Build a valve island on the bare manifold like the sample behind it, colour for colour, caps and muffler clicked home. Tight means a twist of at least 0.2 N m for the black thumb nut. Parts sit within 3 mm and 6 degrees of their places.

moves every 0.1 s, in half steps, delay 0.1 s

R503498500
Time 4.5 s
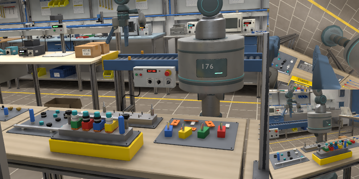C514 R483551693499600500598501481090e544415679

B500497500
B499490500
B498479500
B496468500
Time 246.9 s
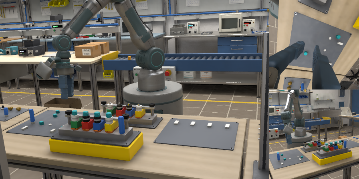C514 R406599612496599486466485407031e475480663

R429546527496500504500
R453564519
R474564511
R489552506
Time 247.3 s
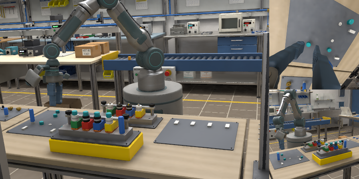C514 R394611617495599484466483407031e463488661

R497532503
R501512501499500501500
R503500500
hold
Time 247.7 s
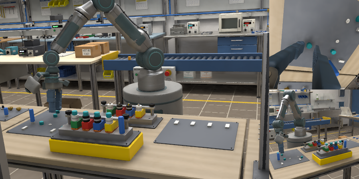C514 R394615617494599484466483407031e461489660

hold
R503498503500500500496
hold
hold
hold
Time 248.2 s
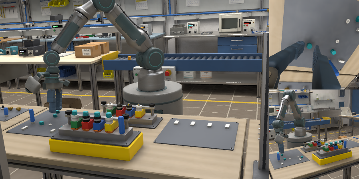C514 R394616617494599484466483407027e461489661

hold
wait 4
R501512501
R500526503
R500530503
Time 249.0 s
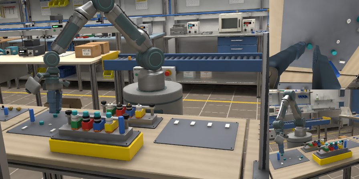C514 R394619617494599484466483407027e460491660

R502520504
R503508503
hold
R501498501
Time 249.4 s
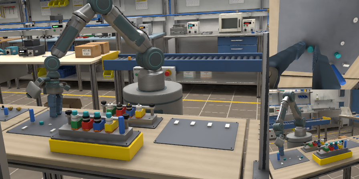C514 R394622617494599484466483407027e458492659

hold
R501498501500500500482
hold
hold
hold
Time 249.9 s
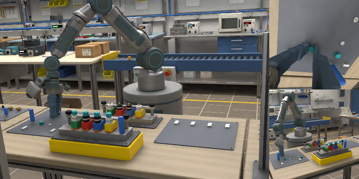C514 R393622617494599484466483407018e458492659

R504492501
R504474501
R506452500
R513426498
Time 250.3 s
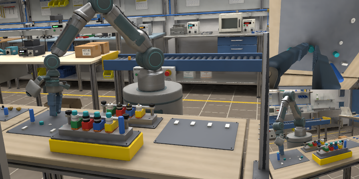C514 R394617617494599484466483407018e461490660

R522408493
R539410487499500501500
R554426482
R571444476
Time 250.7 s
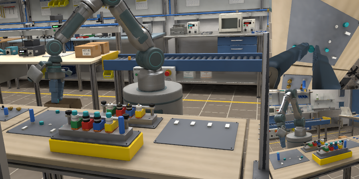C514 R402600614493598483466482408018e473481664

R584458471
R600474465
R612486461499500499500
R619494460
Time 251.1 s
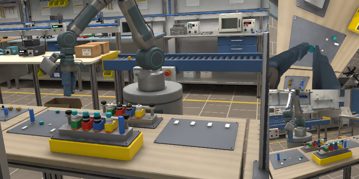C514 R422594607493598483466482408018e487475666

R620496458497500500500
R620498458
R620498458
R620498458
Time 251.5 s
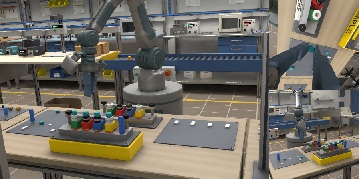C514 R447594598492598483466481408018e499472667

R620498458
R620498458496500499500
R620498458
R620498458
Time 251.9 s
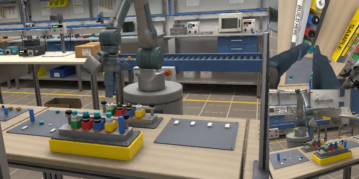C514 R473594589492598481466480408018e508470668

R614500458
R602504463499498499500
R582508470
R552518482
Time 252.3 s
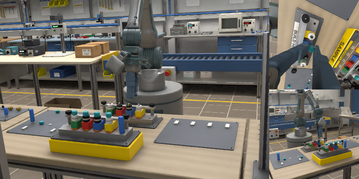C514 R494595581492598481467479408018e513470665

R524526492
R507520498
hold
hold
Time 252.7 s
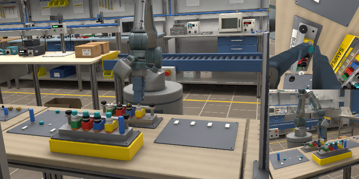C514 R497599580493598481467479408018e513471661

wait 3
R499498501
hold
R499498501
R499498501
hold
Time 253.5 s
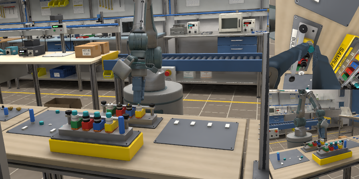C514 R497599580493598481467479408018e513471661

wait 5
R500500503499500501500
R500504503
R500508503
R500508503
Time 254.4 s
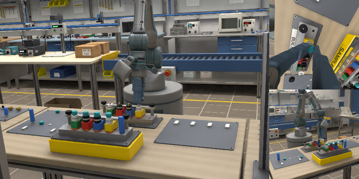C514 R497600580492598480467479408018e513472661

R500510503
R500510503
R500510500
R500508500
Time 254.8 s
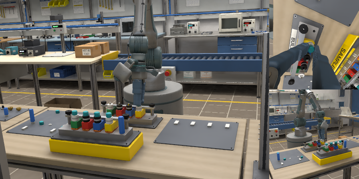C514 R497602580492598480467479408018e513472659

R500514500
R500518503
R500498500
hold
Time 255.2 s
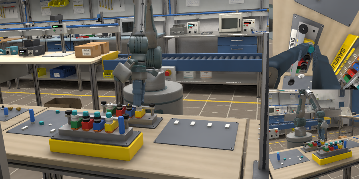C514 R497602580492598480467479408018e513472659

hold
hold
hold
hold
R500498503
R500496503
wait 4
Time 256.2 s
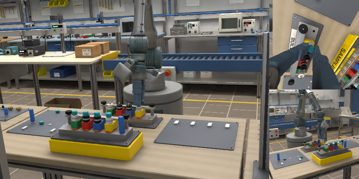C514 R497602580492598480467478408018e513472659

R500494503500500500510
R500494503500500500509
hold
hold
R500488500
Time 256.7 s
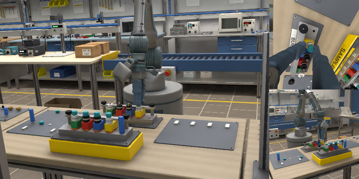C514 R497602580492598480467478408027e513472660

R497466500
R479458502
R451466506
R420482510
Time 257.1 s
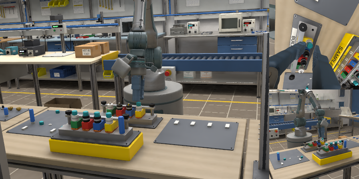C514 R494596580492598480467478408027e512471664

R393490513
R376496517
R372498518503502500500
R372500518
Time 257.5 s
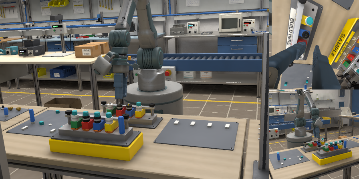C514 R470594582493598480467479408027e504472662

R373500517
R373498517501500501500
R373498517
R373498517501500501500
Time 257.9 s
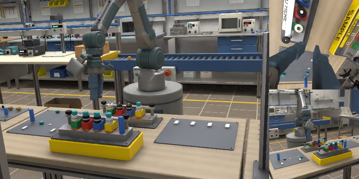C514 R443594586494598481466480408027e492476658

R373498517
R373498517501500501500
R373500517
R377502515501502501500
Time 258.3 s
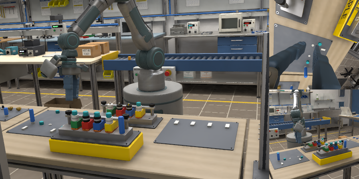C514 R416594589494598482467481408027e478482655

R384508513
R399522513501500501500
R416542512
R437560510
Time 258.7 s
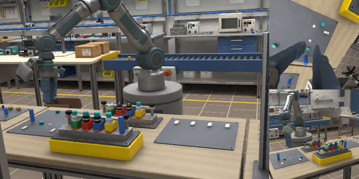C514 R392598592495598483466483408027e463492651

R459574506
R479570502
R493554502
R501530501
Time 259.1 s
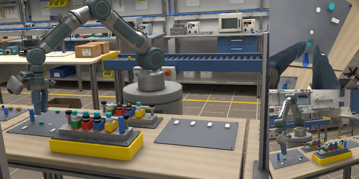C514 R383613593495598484466483407027e455500648

R503510503
R503500500
hold
hold
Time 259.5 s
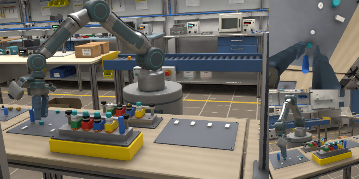C514 R383615593494598483466482408027e454501648

hold
hold
R504496501
hold
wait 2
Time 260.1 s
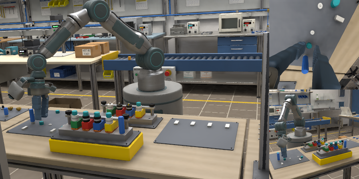C514 R384615592494598483466482408027e455501648

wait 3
R502512504
R503526506
R503528506
R503520503
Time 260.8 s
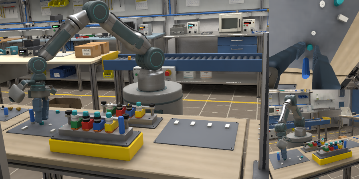C514 R384620593494598483466482408027e453503647

hold
hold
hold
R503498503
R501498501500500500482
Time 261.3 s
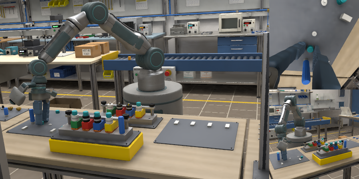C514 R384622593494598483466482408027e453503647

hold
hold
hold
hold
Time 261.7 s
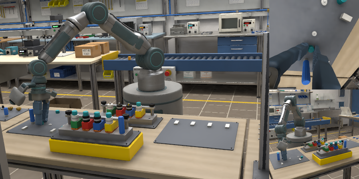C514 R384622593494598483466482408018e453503647

hold
R503494503
R504476501
R507452501
R523430499
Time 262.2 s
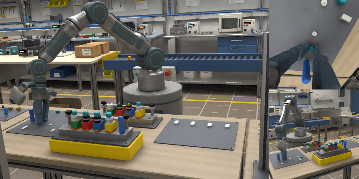C514 R384619593494598483466482408018e454501648

R541422497
R568432494
R587452494
R606470491500500500500
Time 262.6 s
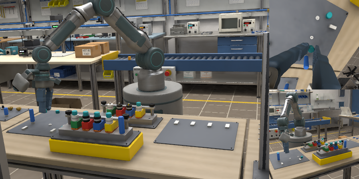C514 R395605592494598483466482408018e466490651

R617478491
R624482492
R624484492499500499500
R623486491
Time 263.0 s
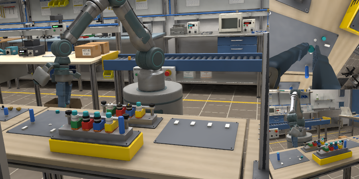C514 R419601590493598483466482408018e482480655

R624484489499500499500
R624484489
R626484490499500499500
R623484491
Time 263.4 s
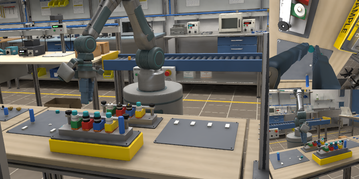C514 R446598587492598482466481408018e496474659

R623484491
R621486489499500499500
R617486488
R601492490499498499500
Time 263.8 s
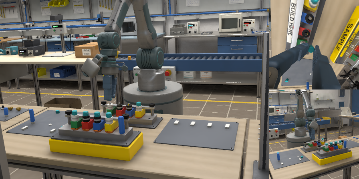C514 R471595585492598481466480408018e507471665

R582500494
R549514497
R523522499
R506518500
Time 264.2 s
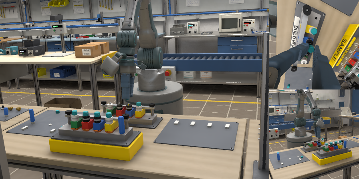C514 R486597584492598481466479408018e510471664

R501506501
hold
hold
hold
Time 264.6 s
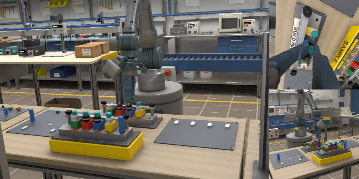C514 R487599584493598481466480408018e510471663

hold
hold
R499498501
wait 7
R500500503499500501500
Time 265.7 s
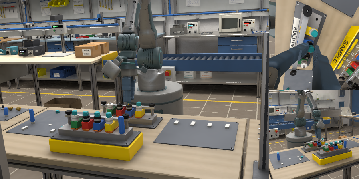C514 R486599584493598481466480408018e510471663

R500504503
R500506503499500501500
R500508503
R500510503
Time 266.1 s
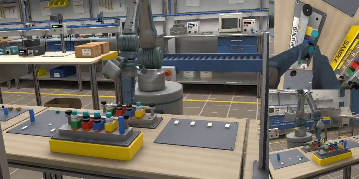C514 R486600584492598480467478408018e510471663

R501510501
R501510501
R500510503
R500514503
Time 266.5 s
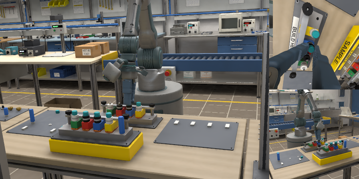C514 R486602584492598480467478408018e509472661

R500518503
R501520501
R500498500
hold
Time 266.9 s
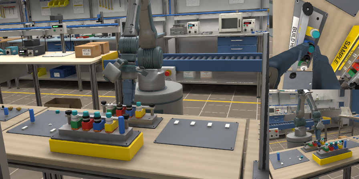C514 R486602584492598480466478408018e509472661

hold
hold
hold
hold
R500496503
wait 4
R501494501500500500510
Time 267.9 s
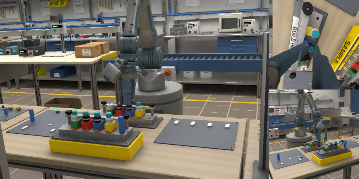C514 R486602584492598480466478408018e509472661

R501494501500500500509
hold
hold
hold
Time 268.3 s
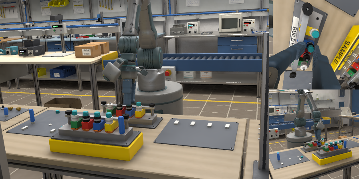C514 R486602584492598480466478408027e510472662

R500500503
R499488501
R497468500
R483460498
R460470493500498500500
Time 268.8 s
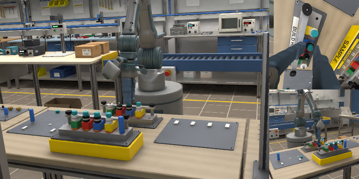C514 R485598584492598480466478408027e510471665

R430488487501494499500
R405502486501492499500
R387510483501488499500
R385512484501488501500
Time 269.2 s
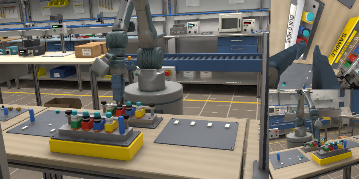C514 R469596581494598480471480407027e502473659

R383512482501488501500
R383510482501488501500
R383510482501486501500
R383512482501486501500
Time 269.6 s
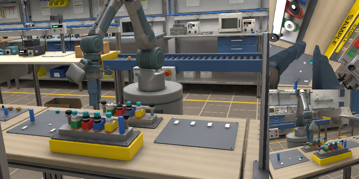C514 R443599576497598481480481404027e488480650

R389516482501488501500
R400524484501490501500
R422538488501492501500
R446552491500494503500
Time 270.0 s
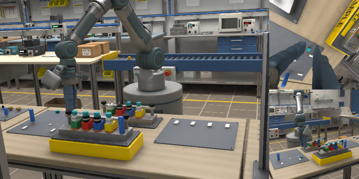C514 R420604573499599483489483402027e474490642

R469556496
R489546500
R500528500499500501500
hold
